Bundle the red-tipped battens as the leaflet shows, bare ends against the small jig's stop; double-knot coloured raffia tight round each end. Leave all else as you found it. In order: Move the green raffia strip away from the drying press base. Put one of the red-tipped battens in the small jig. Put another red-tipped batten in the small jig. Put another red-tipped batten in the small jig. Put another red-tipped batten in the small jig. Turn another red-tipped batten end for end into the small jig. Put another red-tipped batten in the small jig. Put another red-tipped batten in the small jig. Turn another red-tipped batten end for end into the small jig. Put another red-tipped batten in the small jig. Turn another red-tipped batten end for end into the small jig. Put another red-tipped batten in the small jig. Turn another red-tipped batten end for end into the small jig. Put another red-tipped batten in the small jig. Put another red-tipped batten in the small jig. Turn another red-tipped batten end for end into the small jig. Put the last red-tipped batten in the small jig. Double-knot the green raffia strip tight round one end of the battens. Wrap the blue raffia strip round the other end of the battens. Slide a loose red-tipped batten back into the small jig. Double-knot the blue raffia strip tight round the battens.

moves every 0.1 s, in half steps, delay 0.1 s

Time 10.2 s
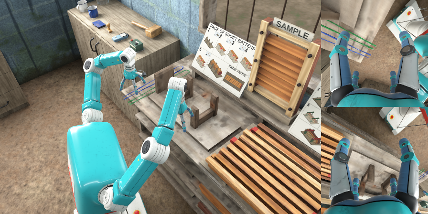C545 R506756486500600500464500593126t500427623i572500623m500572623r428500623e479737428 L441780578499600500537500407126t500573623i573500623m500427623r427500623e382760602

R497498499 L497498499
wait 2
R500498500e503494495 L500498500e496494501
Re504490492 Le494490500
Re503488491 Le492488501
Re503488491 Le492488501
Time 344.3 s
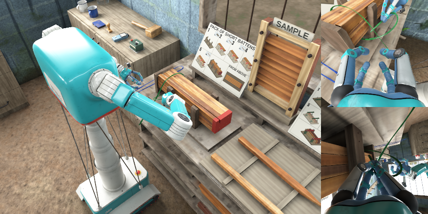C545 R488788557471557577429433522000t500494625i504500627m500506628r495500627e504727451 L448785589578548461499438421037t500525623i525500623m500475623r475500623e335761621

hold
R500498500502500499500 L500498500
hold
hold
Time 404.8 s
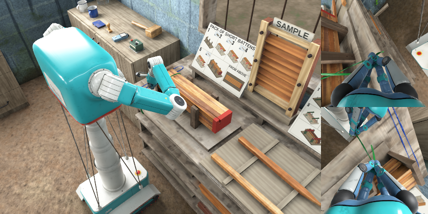C545 R471777570485596524572494569000t500494626i504500627m500507628r495500627e500737490 L448801561559562448427513433000t500501623i507500628m500495627r494500628e369746639

R501496491496502499500 L492490521522534472500
L496490520522532470500
L500490519521530468500
L501488516521528468500
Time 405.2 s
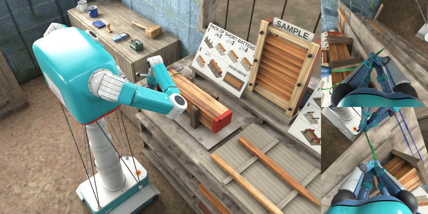C545 R472776568487597520574496567000t500494626i505500627m500507628r495500627e501737490 L447800567558558443419540457000t500501623i507500628m500494627r493500628e372738645

L502488518523528467500
L501488516522528465500
L503490516521526466500
L503488516521526466500
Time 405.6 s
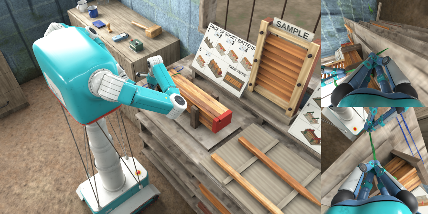C545 R472776568487597520574496567000t500494626i505500627m500507628r495500627e501737490 L447798571560552439426565483000t500501623i507500628m500494627r493500628e372734648

L502488518522526465500
L502488518524524463500
L504488513522524464500
L506488511519524462500
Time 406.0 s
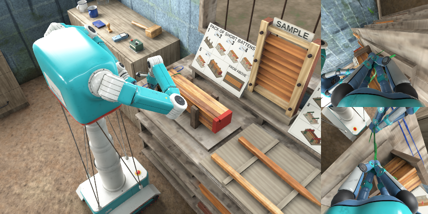C545 R472776568487597520574496567000t500494626i505500627m500507628r495500627e501737490 L448795574561546435445583508000t500501623i507500628m500494627r493500628e370732650

L508488512519522460500
L507488510517522461500
L509486508516522459500
L510488505516520459500e482530483
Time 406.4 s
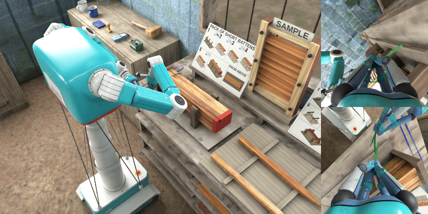C545 R472776568487597520574496567000t500494626i505500627m500507628r495500627e501737490 L450793577561537430475593527000t500501623i507500628m500494627r493500628e367735649

L511488507516520459500e481532481
L511486507516518459500e485530480
L511486507516516457500e489530478
L511488507513516456500
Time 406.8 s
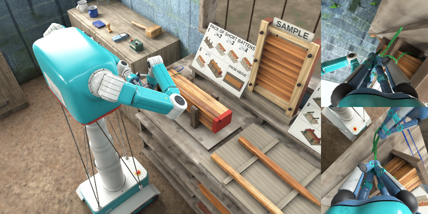C545 R472776568487597520574496567000t500494626i504500627m500507628r495500627e501737490 L453791578560527425509591540000t500501623i507500628m500495627r493500628e363741645

L509488510515516455500
L509488508514514460500
L506492504508508474500
hold
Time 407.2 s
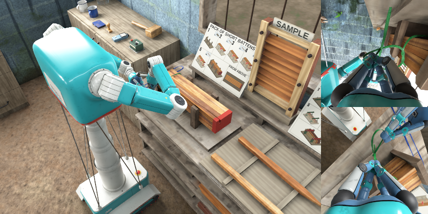C545 R472776568487597520574496567000t500494626i504500627m500507628r495500627e501737490 L455788580558516420543578546000t500501623i507500628m500495627r493500628e362747640

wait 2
L499496498
hold
R498498494 L495496504499500498500
R496498487 L488494514498500494500
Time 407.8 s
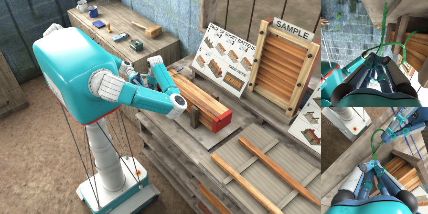C545 R472776568487597520574496567000t500494626i504500627m500507628r495500627e501737490 L455788580557514419546576546000t500501623i507500628m500495627r493500628e362747640

R495496485 L484494522498500492500
L483492524497500490500
L491492524497500490500
L505494522
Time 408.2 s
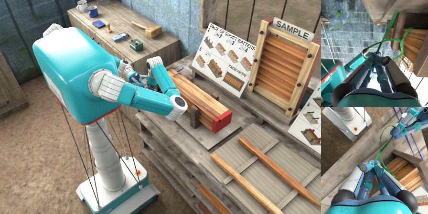C545 R471776566487597520574496567000t500494626i504500627m500507628r495500627e501737488 L452787585558509419551574545000t500501623i507500628m500495627r493500628e359748640

L511496515499502496500
hold
L500496500500500500500
R497498499
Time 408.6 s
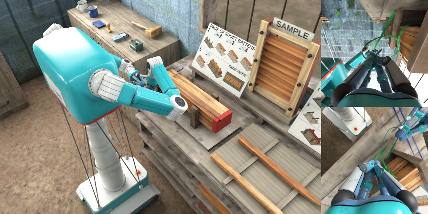C545 R471776566487597520574496567000t500494626i504500627m500507628r495500627e501737488 L454786588558507419553573543000t500501623i507500628m500495627r493500628e360748639

L498498501
hold
R497498497 L506500494
R492498494 L517500486499500503500
R490498495 L524500482497500505500
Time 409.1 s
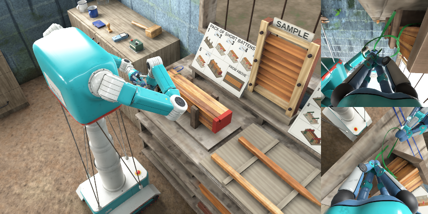C545 R471776566486597520574496567000t500494626i504500627m500507628r495500627e501737488 L455786588558507419552573544000t500501623i507500628m500495627r493500628e360748639

L527500479
R497496499 L524500477497500503500
L521500474
L521498474499498503500
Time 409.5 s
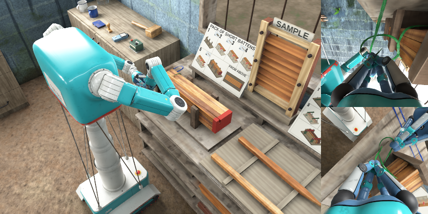C545 R470776565487597520574496567000t500494626i504500627m500507628r495500627e501738488 L460787583558507419550575542000t500501623i507500628m500495627r493500628e366749637

L521498474499498503500
L521498474499500503500
L521498472499500503500
L514498479
